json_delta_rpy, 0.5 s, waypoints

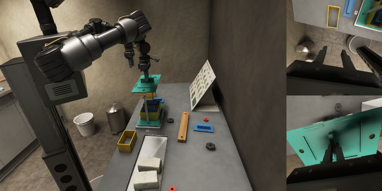R 508 86 1098, 0 0 -100, -54 -84 0, 11. L 508 431 1116, 0 0 -100, -54 -84 0, 46. Base. Camera 173 -882 1486, 26 86 -44, 93 -35 -13

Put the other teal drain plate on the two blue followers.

{"right": {"position": {"x": 0.1, "y": -0.4, "z": -17.2}, "grip": 0.00}, "left": {"position": {"x": -0.4, "y": 0.0, "z": 0.2}}}
